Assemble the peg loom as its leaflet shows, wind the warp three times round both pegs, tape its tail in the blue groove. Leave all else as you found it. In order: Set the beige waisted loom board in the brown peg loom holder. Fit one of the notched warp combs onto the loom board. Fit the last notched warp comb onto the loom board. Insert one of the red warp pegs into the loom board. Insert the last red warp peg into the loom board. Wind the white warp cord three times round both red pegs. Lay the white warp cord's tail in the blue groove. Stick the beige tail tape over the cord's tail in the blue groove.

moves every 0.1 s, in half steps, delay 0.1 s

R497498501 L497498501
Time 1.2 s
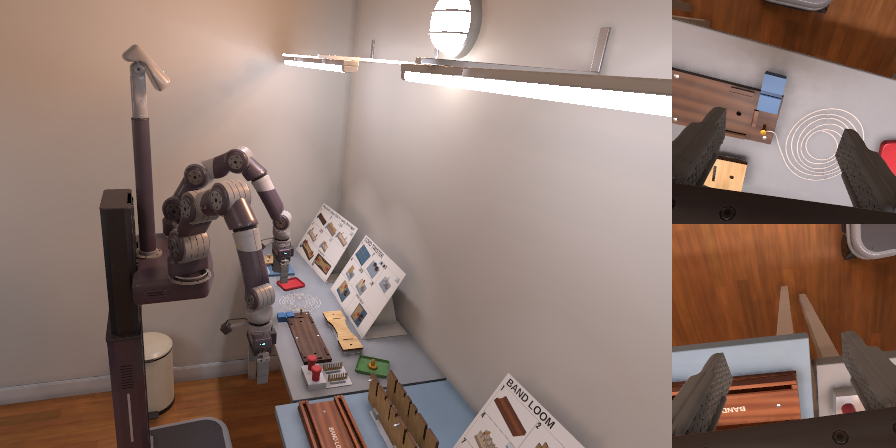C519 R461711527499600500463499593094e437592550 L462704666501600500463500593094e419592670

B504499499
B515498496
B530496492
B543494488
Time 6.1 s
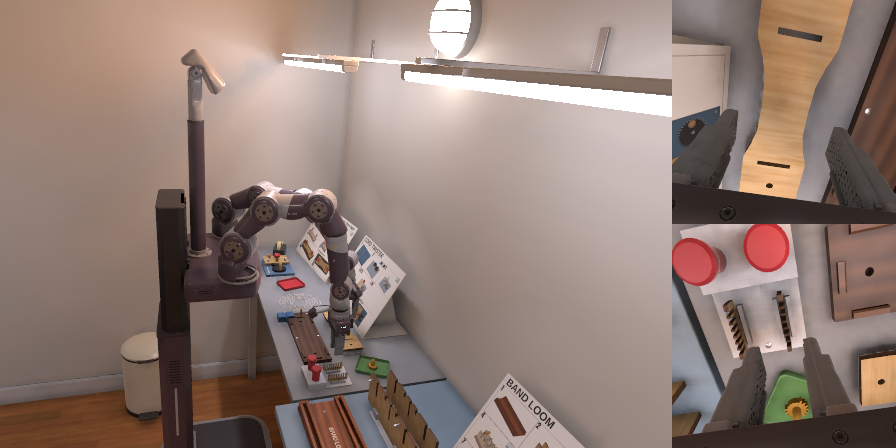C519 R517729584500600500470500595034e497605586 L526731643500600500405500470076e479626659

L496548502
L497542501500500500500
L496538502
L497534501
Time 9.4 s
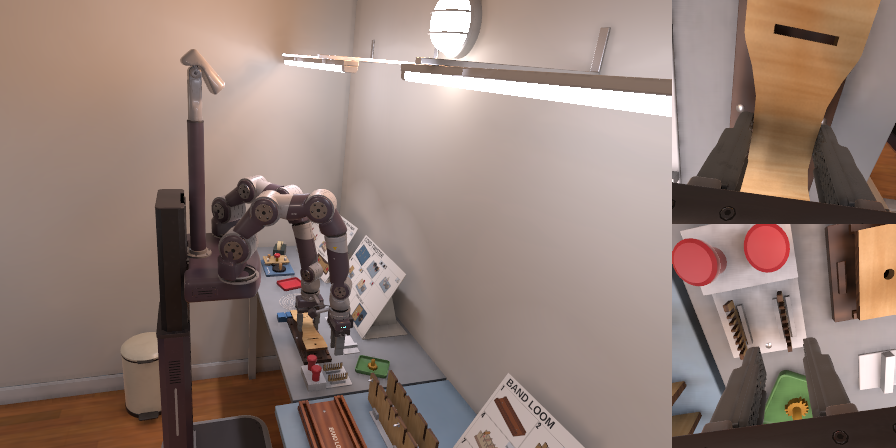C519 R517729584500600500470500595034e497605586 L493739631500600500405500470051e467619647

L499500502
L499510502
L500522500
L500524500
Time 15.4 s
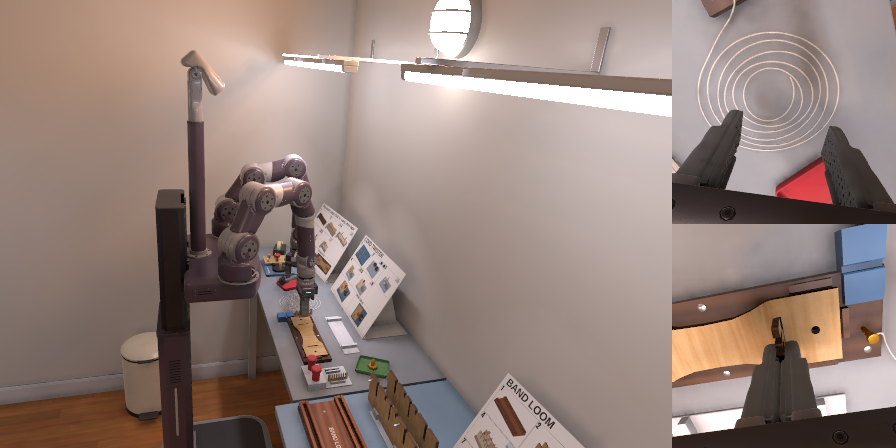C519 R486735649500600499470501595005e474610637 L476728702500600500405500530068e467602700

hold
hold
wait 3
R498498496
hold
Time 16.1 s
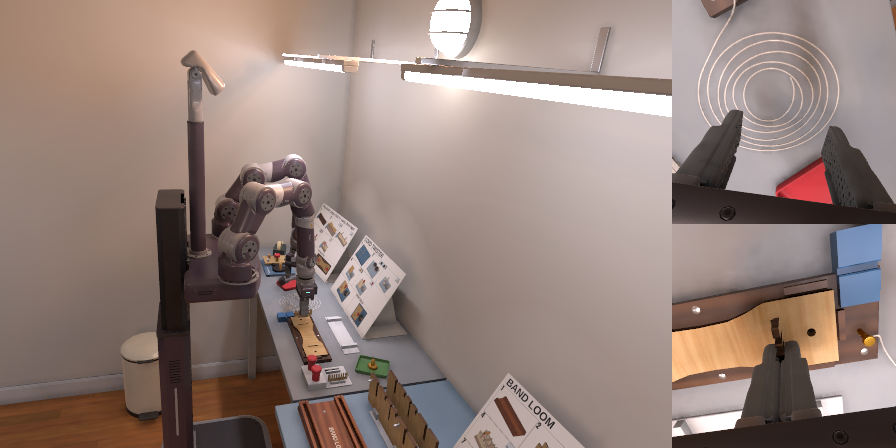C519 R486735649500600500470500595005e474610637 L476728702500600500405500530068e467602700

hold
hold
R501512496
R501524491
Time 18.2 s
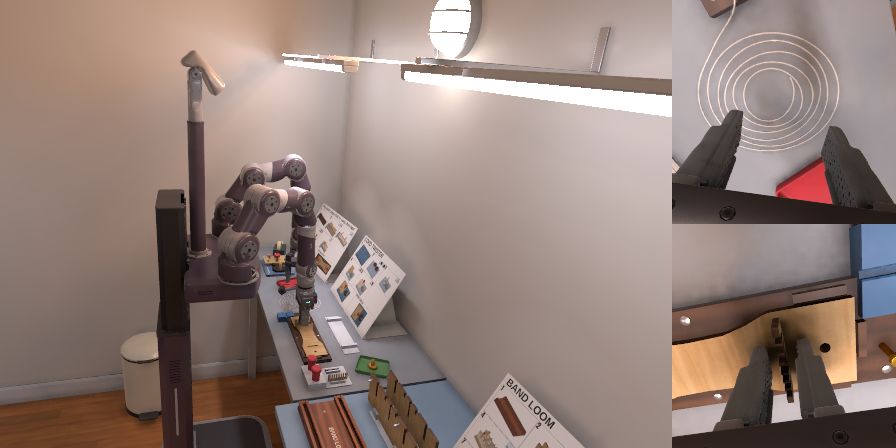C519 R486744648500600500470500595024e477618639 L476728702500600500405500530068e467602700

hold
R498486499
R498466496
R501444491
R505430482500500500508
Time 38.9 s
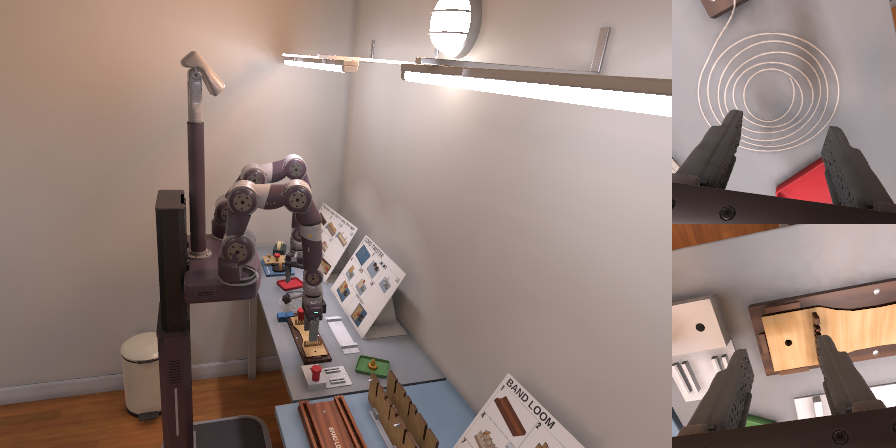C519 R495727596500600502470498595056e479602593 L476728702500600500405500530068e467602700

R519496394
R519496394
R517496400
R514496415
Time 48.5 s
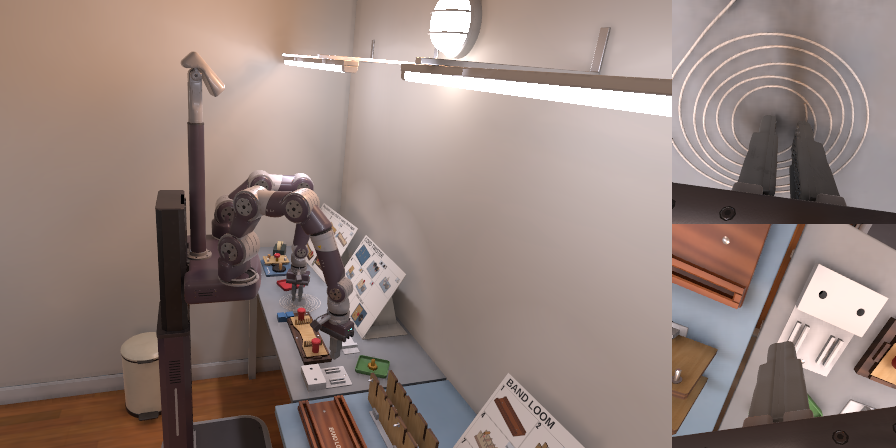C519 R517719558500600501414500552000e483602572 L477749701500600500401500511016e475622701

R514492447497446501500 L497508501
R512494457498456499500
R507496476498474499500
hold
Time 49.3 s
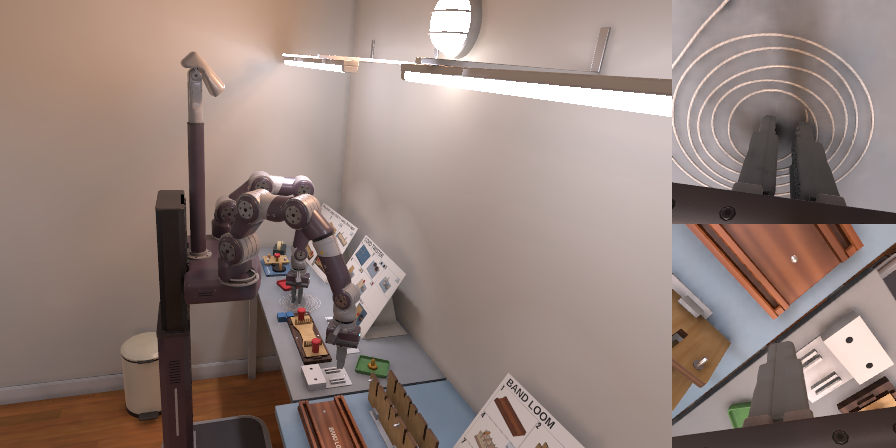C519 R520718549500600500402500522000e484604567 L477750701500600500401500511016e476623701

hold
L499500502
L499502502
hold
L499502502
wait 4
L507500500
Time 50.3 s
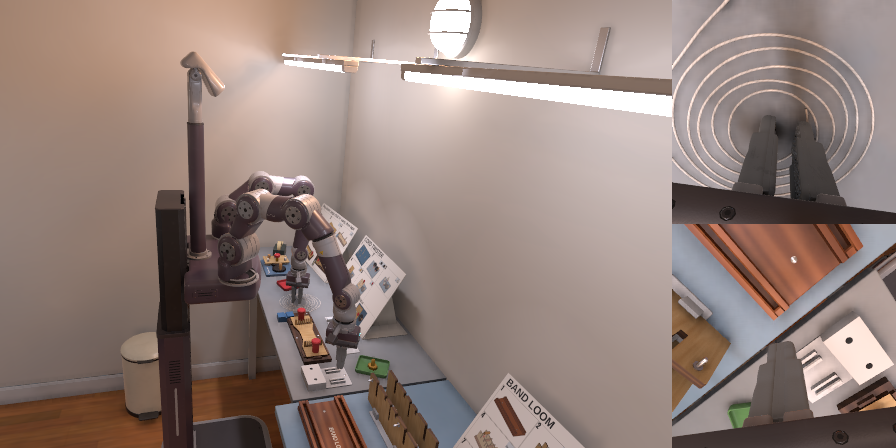C519 R520718549500600500402500522000e484604567 L477750701500600500401500511016e476623701

L514500500
L518502498
L516500499
L507496500
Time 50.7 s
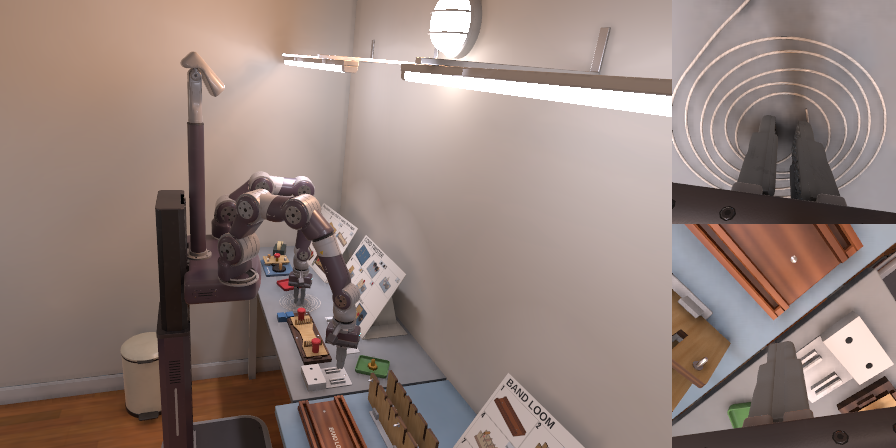C519 R520718549500600500402500522000e484604567 L481750701500600500401500511016e476623700

L496492502
L483492503
L475496505
L479506503
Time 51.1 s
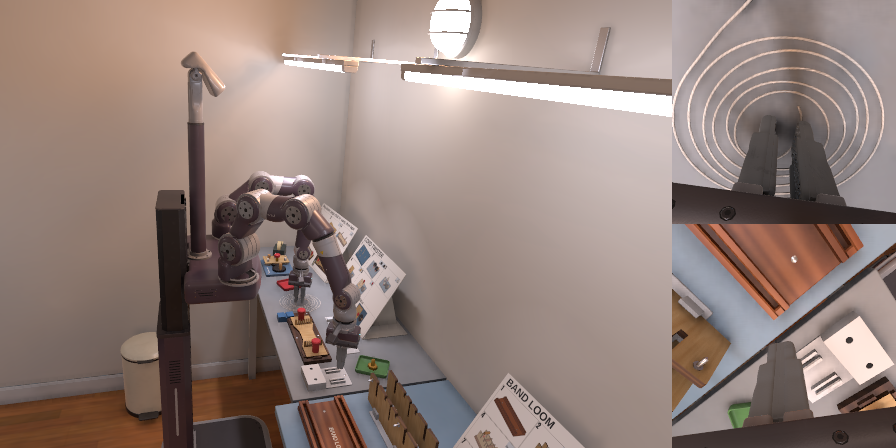C519 R520718549500600500402500522000e484604567 L479749701500600500401500511016e476622701

L490512500
R499498502 L497508501
hold
L499502502500500500484
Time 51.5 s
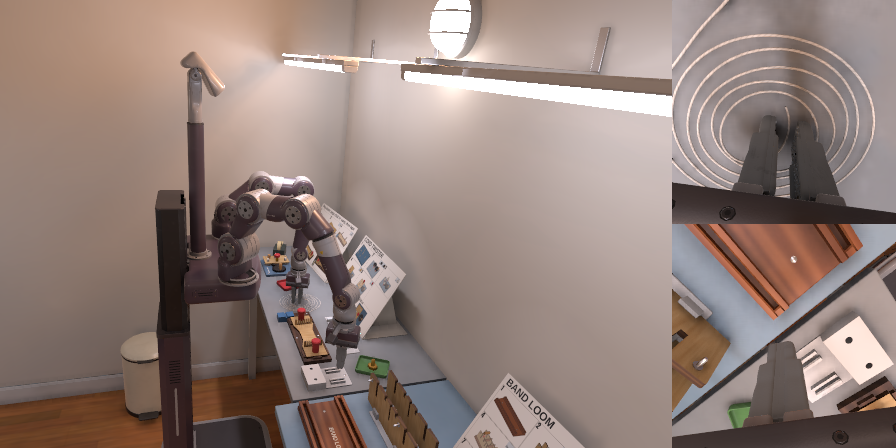C519 R520718549500600500402500522000e484604567 L477750701500600500401500511016e476623701

hold
hold
hold
hold
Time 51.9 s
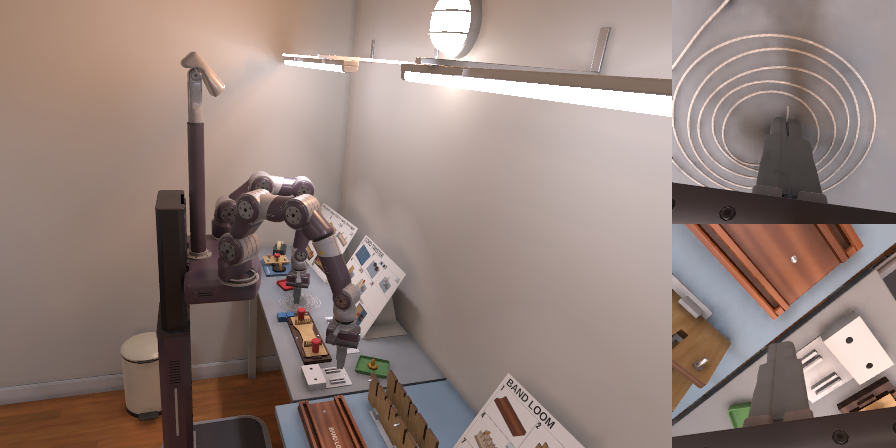C519 R520718549500600500402500522000e484604567 L477750701500600500401500511000e476623701

hold
L499488502500496500500
L498474499500490500500
L503456492500484500500
L506448480500480500500
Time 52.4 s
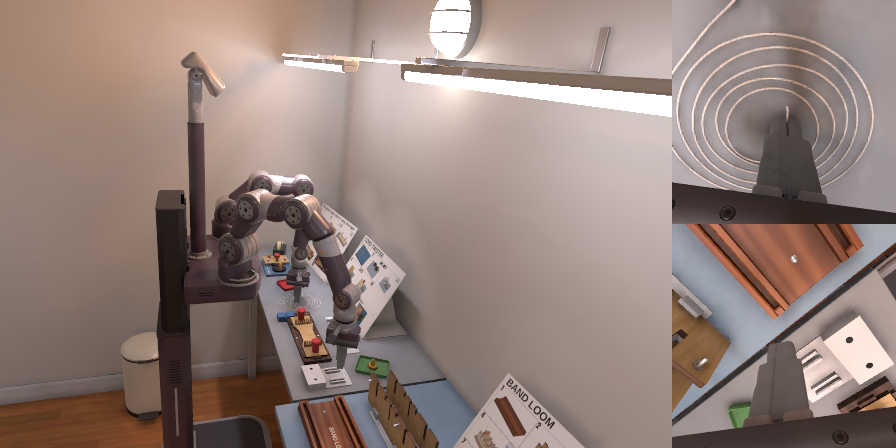C519 R520718549500600500402500522000e484604567 L478747701500600500400500506000e474618700

L517450458500478500500
L526460440500478500500e503464439
L532476428500478500500
L535490420500478500500
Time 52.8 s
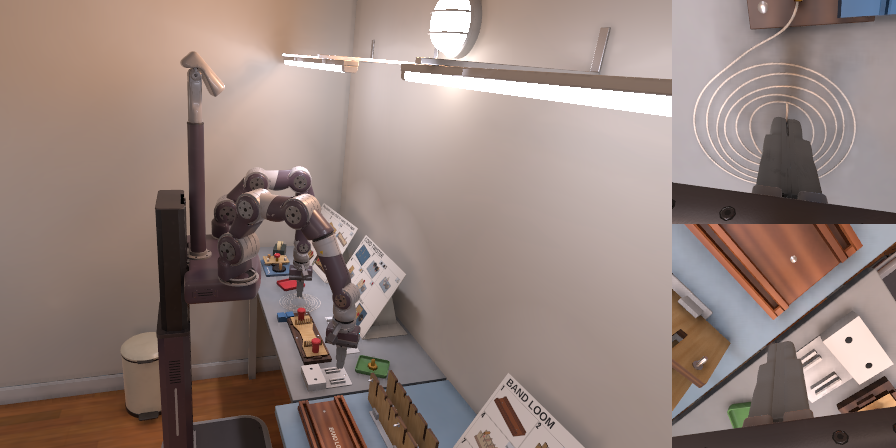C519 R520718549500600500402500522000e485603567 L482737691500600500401500490000e475610688

L535498417500478500500
L534498414500478500500
L533500413500482500500
L531502415500488500500
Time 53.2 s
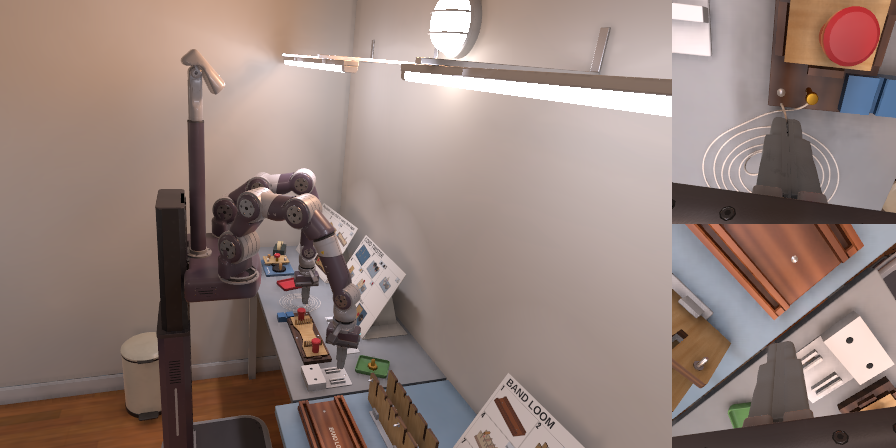C519 R520718549500600500402500522000e485603567 L489737673500600500403500474000e478611673

L528500417501494498500
L519500419
L505500428
L490500440
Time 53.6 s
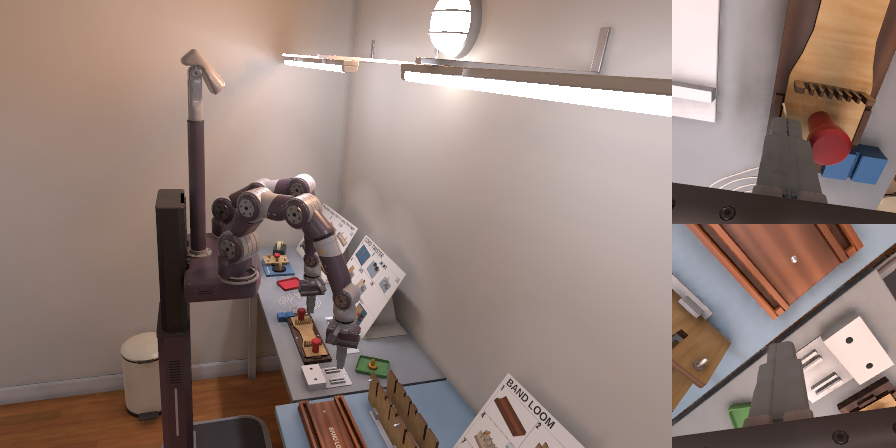C519 R520718549500600500402500522000e484603567 L494737656500600501405501470000e476613660

L485500444
L490500437
L506508420
L523512402
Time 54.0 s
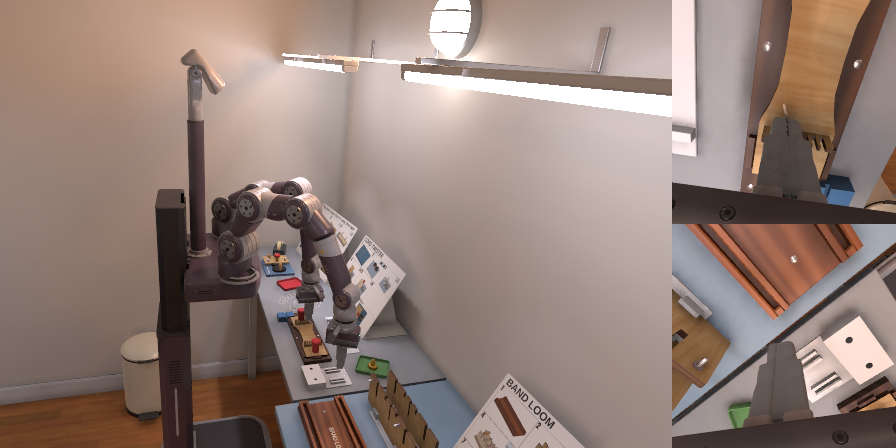C519 R520718549500600500402500522000e484603567 L493738642501600501405501470000e472615650

L529502394
L532488396
L536488418
L541494443
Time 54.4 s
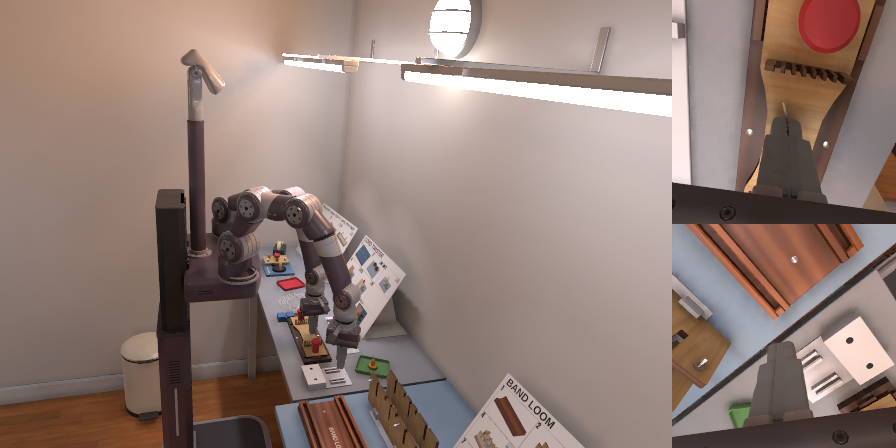C519 R520718549500600500402500522000e484603567 L499737620500600501405501470000e469621640

L541498461
L542498463
L539500447
L529500430500500500500
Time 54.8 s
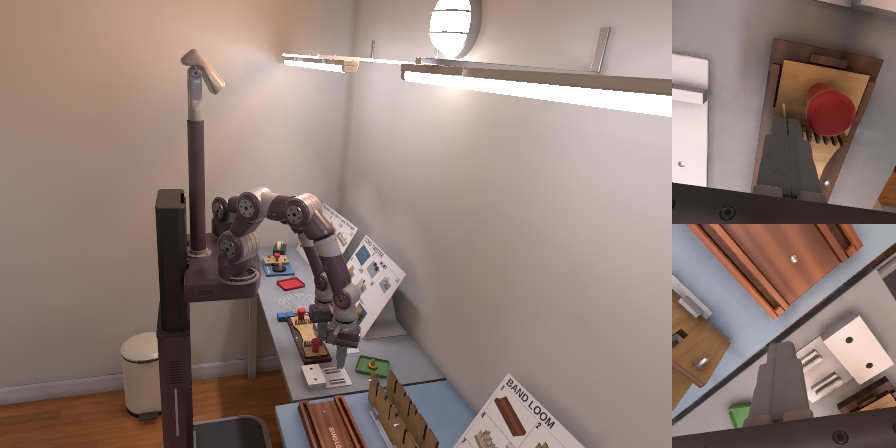C519 R520718549500600500402500522000e484603567 L508737611500600500405500470000e470630637

L505498426
L480498433
L452498450
L433498474
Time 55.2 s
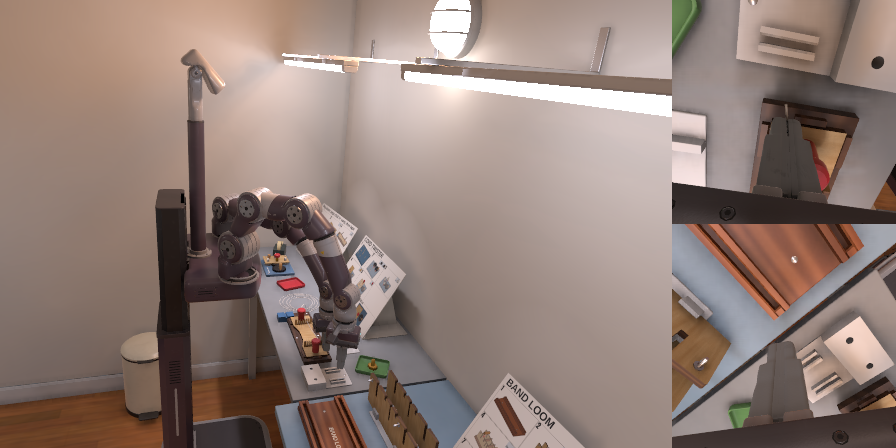C519 R520718549500600500402500522000e484603567 L508737596500600501405500470000e466636631

L429498505
L437498532
L452496559
L471496575
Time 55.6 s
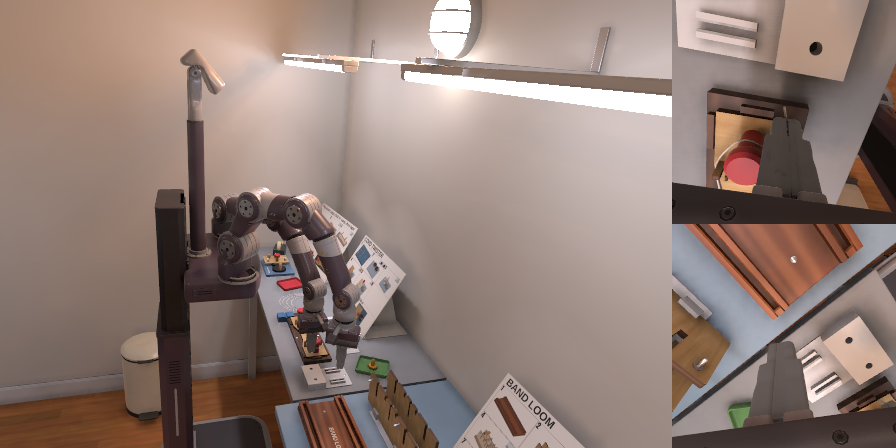C519 R520718549500600500402500522000e484603567 L496737596500600500405501470000e463628629

L491498574
L505500564
L511498558
L506498565
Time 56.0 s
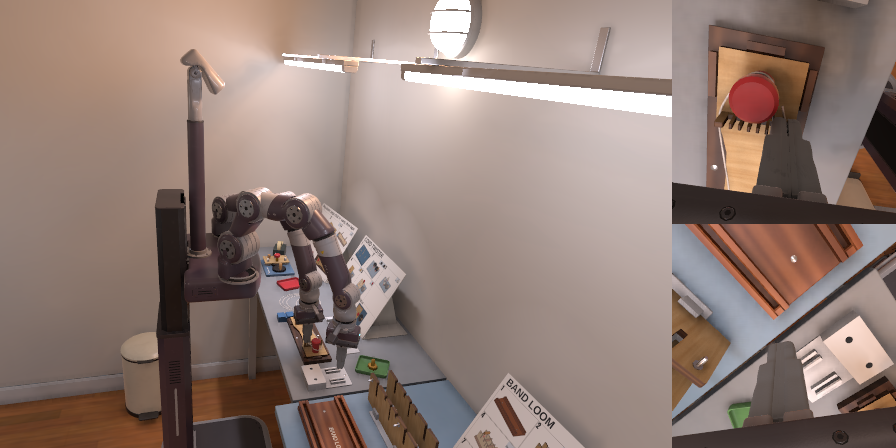C519 R520718549500600500402500522000e485603567 L494737612500600500405500470000e466620636

L491498584
L472498602
L463496611
L462496605
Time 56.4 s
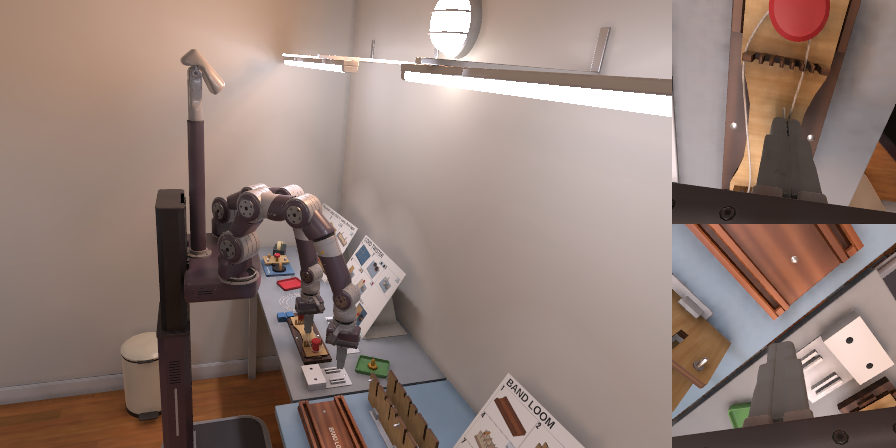C519 R520718549500600500402500522000e485603567 L491737630500600500405500470000e470614646

L460498584
L456500557
L452500542
L454498539500500500500
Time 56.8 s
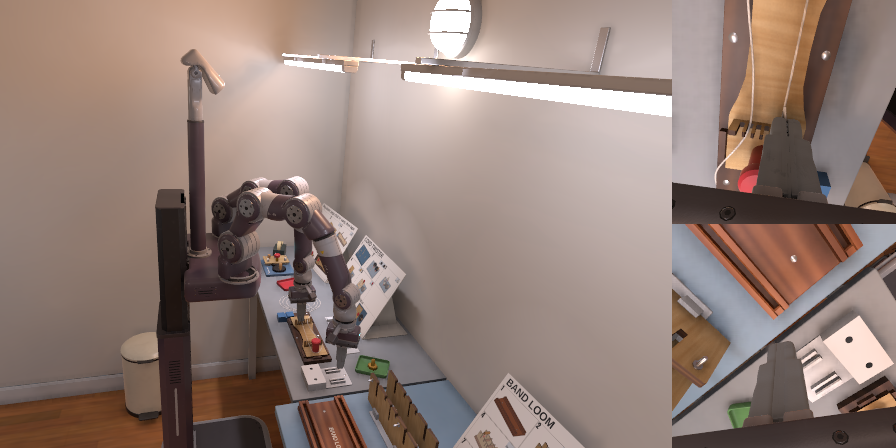C519 R520718549500600500402500522000e485604567 L483737646500600500405500470000e471611652

L460498555
L470498572
L491498576
L516498569
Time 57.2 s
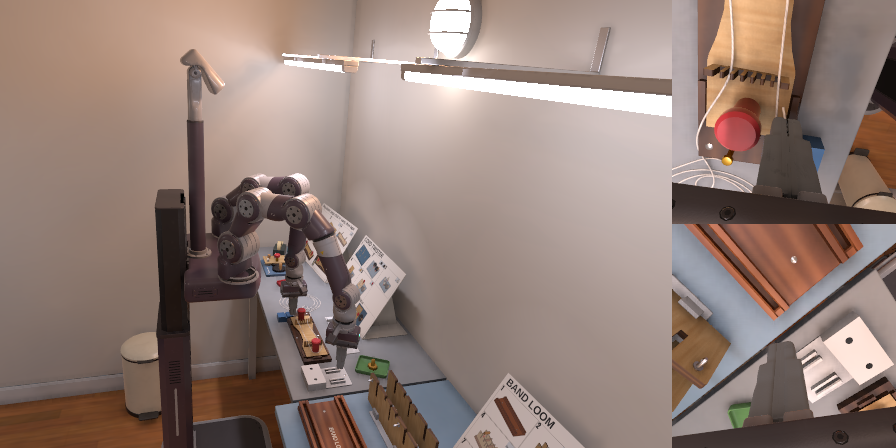C519 R520718549500600500402500522000e485604567 L476737659500600500405500470000e473610662

L544498549
L564500527
L567500497
L559498470
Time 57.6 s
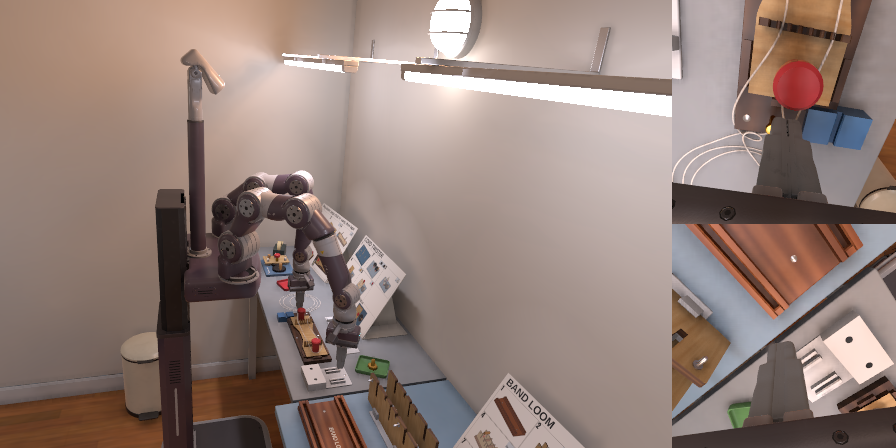C519 R520718549500600500402500522000e485604567 L486737668500600500405500470000e476611669

L544498446
L526498430
L505498433
L490498444
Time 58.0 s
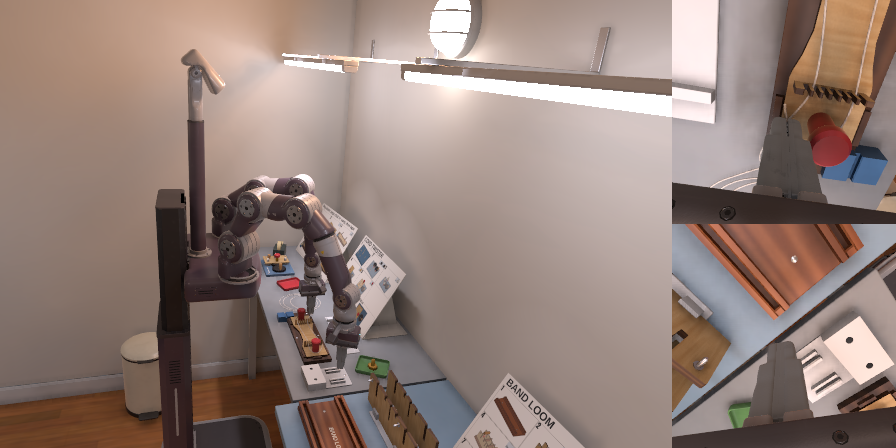C519 R520718549500600500402500522000e484603567 L494737656500600501405500470000e475613660

L488498468
hold
hold
hold
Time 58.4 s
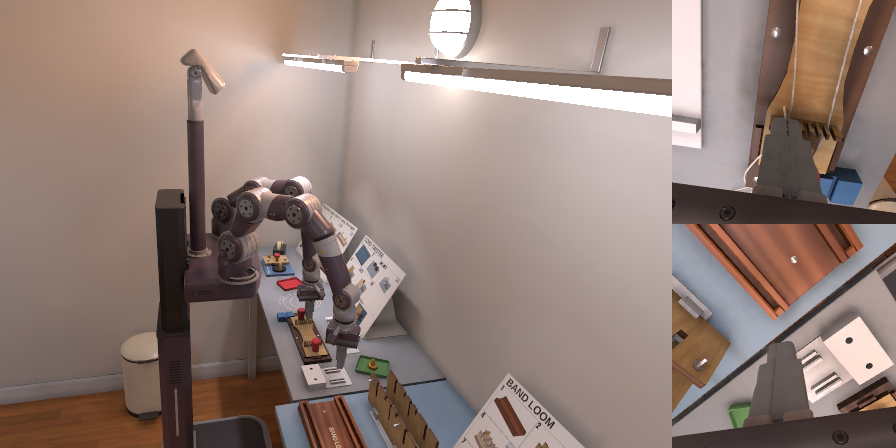C519 R520718549500600500402500522000e485603567 L493737650500600500405500470000e474613657

hold
L494500474
L493500447
L508498418
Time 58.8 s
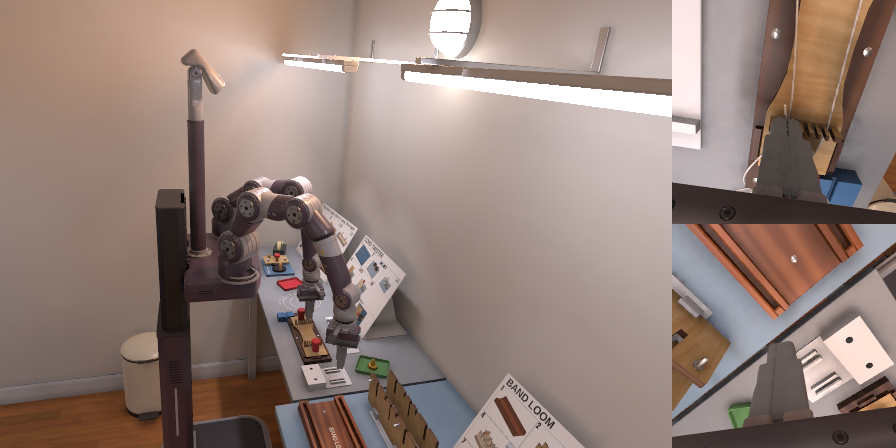C519 R520718549500600500402500522000e485603567 L492737646500600500405500470000e472614653

L524498400
L530500392
L532500396
L536498418
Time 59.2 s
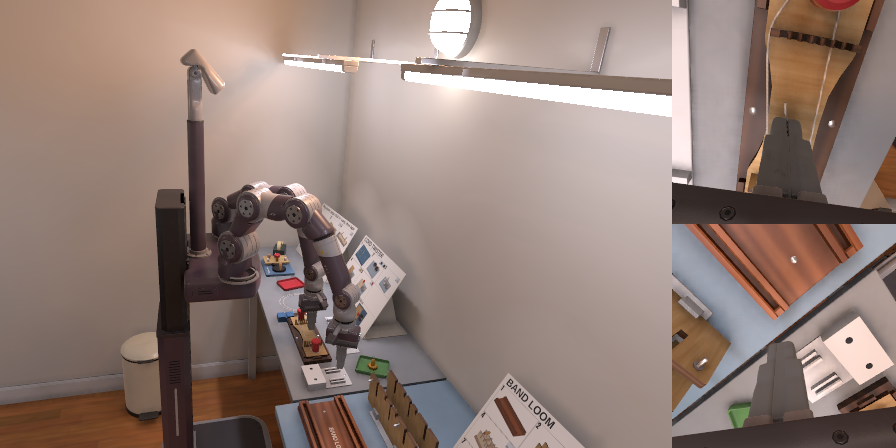C519 R520718549500600500402500522000e485603567 L497738625500600501405500470000e469620642

L540498445
L541498461
L543498462
L542498442
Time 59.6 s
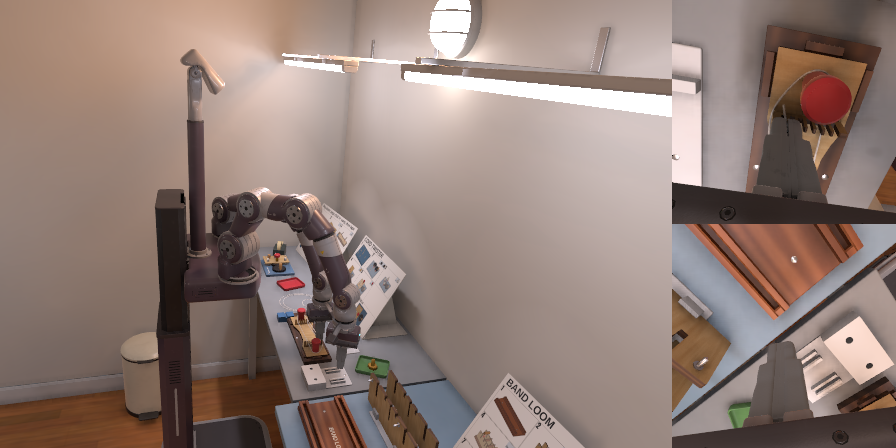C519 R520718549500600500402500522000e484603567 L506737613500600501405500470000e470628638

L533500420
L495500415
L454498422
L417498458
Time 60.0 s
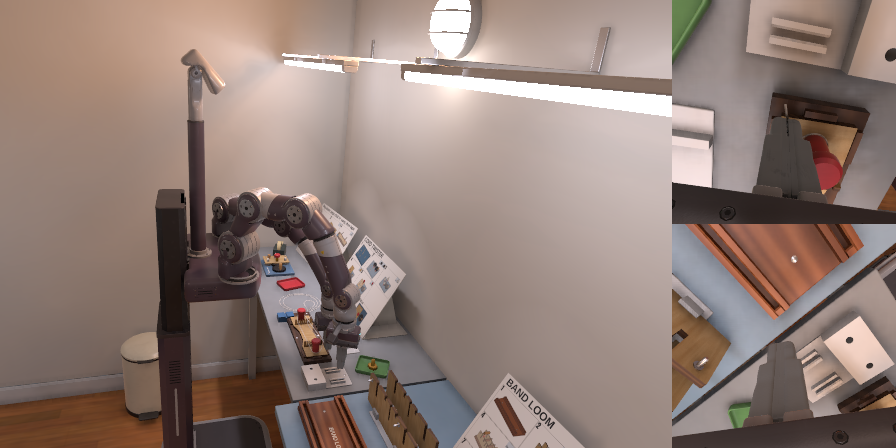C519 R520718549500600500402500522000e484603567 L509738597500600501405500470000e466637631

L402496501
L417496550
R498498506 L445494584
R491502523 L468492582501502503500
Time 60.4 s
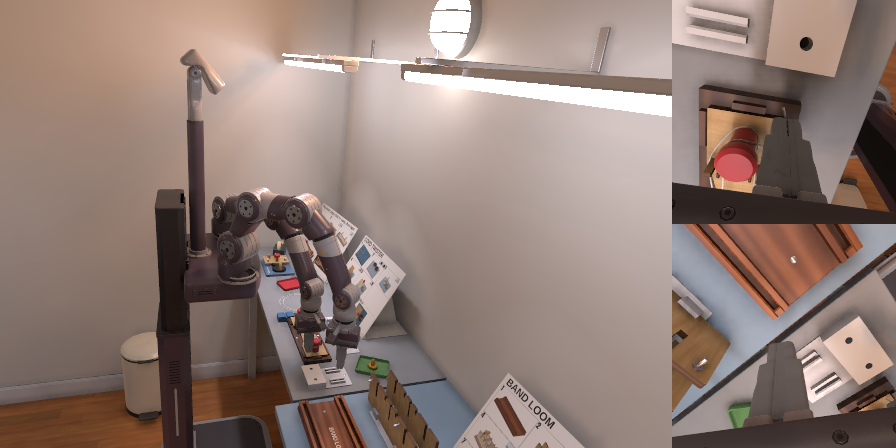C519 R519718549500600500402500522000e485603568 L492737599501600500405501470000e462623631

R482506544 L479488566502506501500
R477508559 L483488554502506501500
R473508568 L482488551502506501500
R473510571 L482488551502506501500
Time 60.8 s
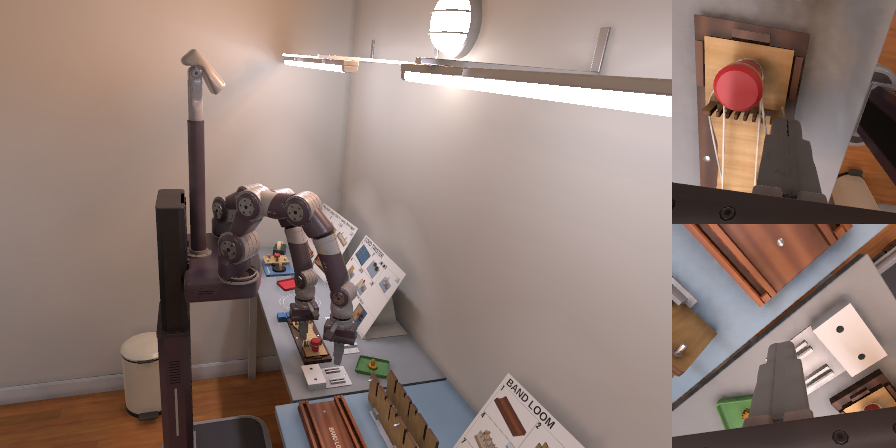C519 R516720558500600500402500522000e484602573 L489735613500600500404500474000e463616636

R473510571 L484488552502506501500
R473512571 L484488552502508501500
R473510571 L484488552502508501500
R473510571 L485488550502506501500
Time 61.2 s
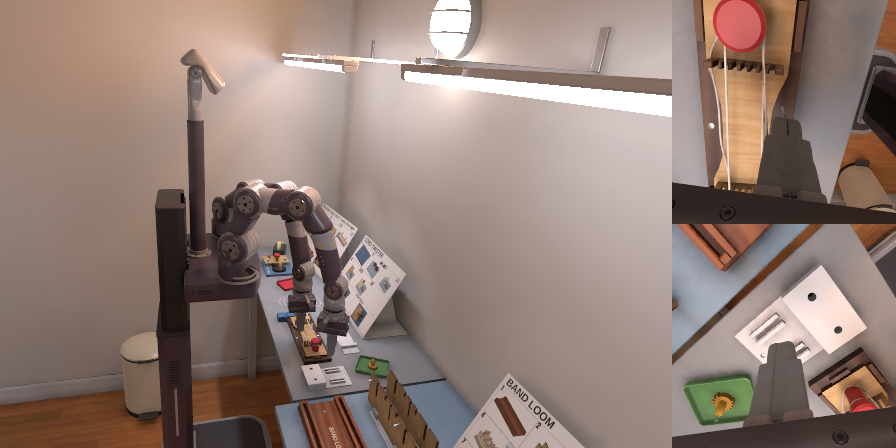C519 R511723573500600500402500522000e484601582 L486733623500600500402500479000e463611641

R473510568 L485488550502506501500
R475510565 L486486549502508501500
R476510564 L487486551502508501500
R476510564 L488486553500506500500
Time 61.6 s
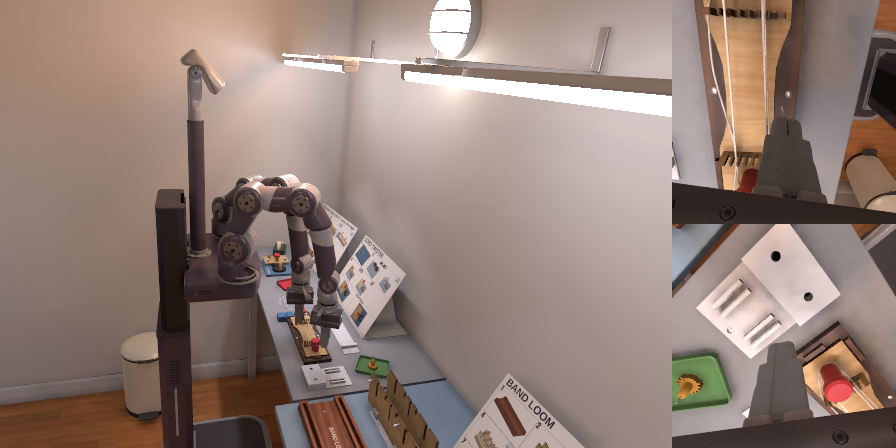C519 R506725587500600500402500522000e484602590 L483731633500600500401500484000e464607647

R476512564 L489484551500506500500
R477514559 L489484551503506499500
R478516553 L489486548503506499500
R483520542 L490488539500508500500
